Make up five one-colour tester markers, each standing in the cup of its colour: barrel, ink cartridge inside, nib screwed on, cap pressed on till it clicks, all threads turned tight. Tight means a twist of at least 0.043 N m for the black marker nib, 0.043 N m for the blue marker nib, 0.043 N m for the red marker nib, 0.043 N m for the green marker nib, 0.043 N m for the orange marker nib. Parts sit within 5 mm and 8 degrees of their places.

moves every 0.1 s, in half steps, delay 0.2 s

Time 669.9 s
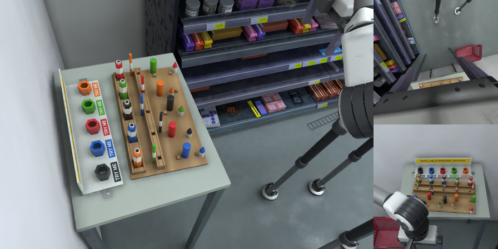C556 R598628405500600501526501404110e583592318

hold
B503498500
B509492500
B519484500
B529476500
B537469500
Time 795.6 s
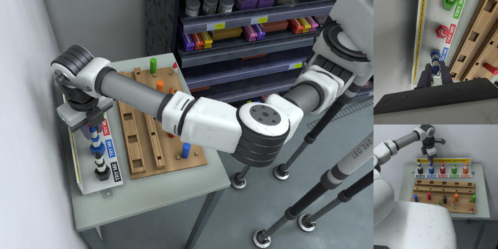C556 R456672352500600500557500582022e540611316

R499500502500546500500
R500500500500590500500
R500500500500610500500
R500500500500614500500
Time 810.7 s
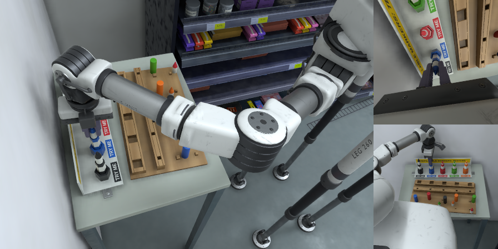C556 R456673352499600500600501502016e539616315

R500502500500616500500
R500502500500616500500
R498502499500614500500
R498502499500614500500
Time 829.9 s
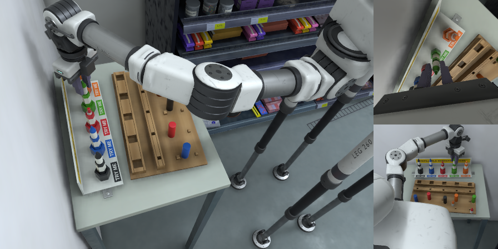C556 R445672387500600500547500588022e522613340

R500500500500512500500
R500500500500548500500
R500500500500584500500
R500500500500602500500
R500500500501604498500
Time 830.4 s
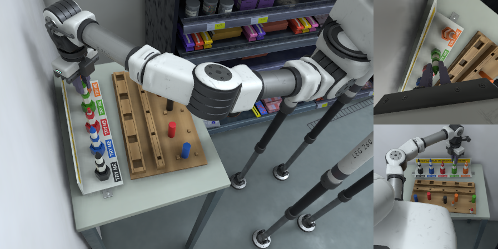C556 R445672387500600500566500575016e522614340

R500500500501606498500
R500500500501606498500
R500500500500606500500
R500502500500606500500
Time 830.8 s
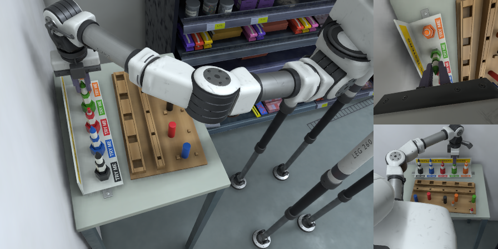C556 R444672387500600500600500509016e522616340

R500502500501606498500
R500500500501606498500
R502500501501606498500
R503500500500606500500
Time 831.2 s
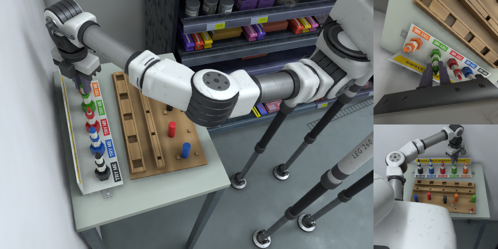C556 R444672387500600500578500437016e521618339

R501500498500606500500
R500502500498606499500
R500502500500606497500
R500500500498598499510
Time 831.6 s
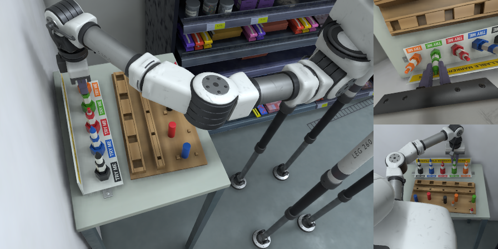C556 R445672387499600501512501401016e521619339

R501500498500560500507
R501500498500512500500
R500500500500456500500
R500500500498416499500
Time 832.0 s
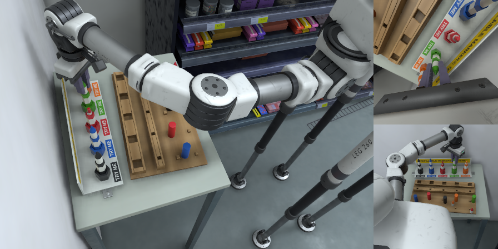C556 R445673387500600500458500409019e521620339

R500500500498398499500
R500500500500394500500
R500500500499394502500
R500500500499394502500
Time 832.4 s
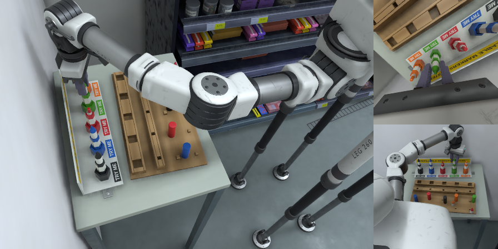C556 R445673387500600500516500401023e521619339

R499500502500394500500
R500500500500394500500
R500500500500394500500
R500500500499394502500
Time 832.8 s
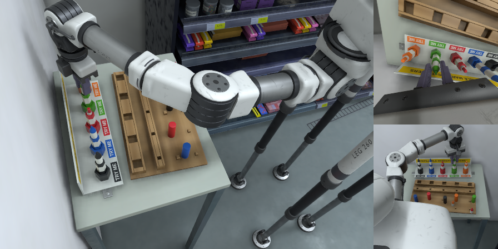C556 R445673387500600500580500441023e521618340

R500500500499394502500
R500500500500396500500
R500500500500396500500
R500500500500394500500
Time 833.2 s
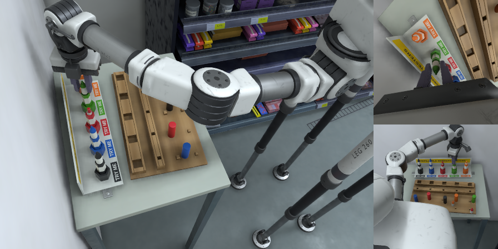C556 R445673387500600500599500513023e522616340

R500500500499394502500
R500500500499402502500
R500500500500436500500
hold
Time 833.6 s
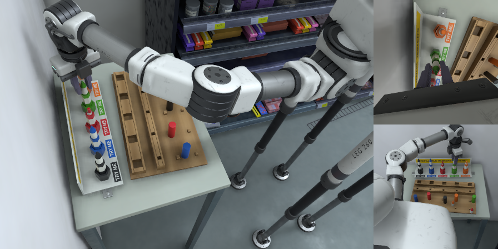C556 R445673387500600500563500578023e522614340

hold
hold
R500500500500504500486
R500500500500512500500
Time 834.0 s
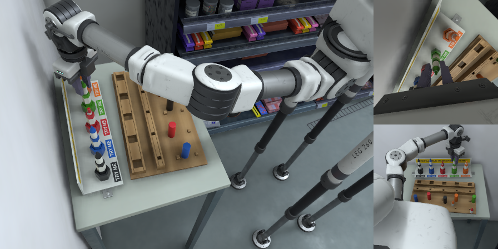C556 R445673387500600500547500588023e522614340

R500500500500546500500
R500500500500584500500
R500500500500602500500
R500500500500604500500
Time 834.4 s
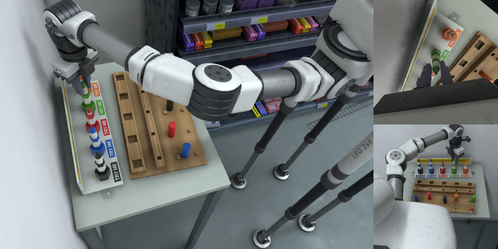C556 R445673387500600500566500575016e522615340

R500500500501606498500
R500500500501606498500
R500500500501606498500
R500500500500606500500
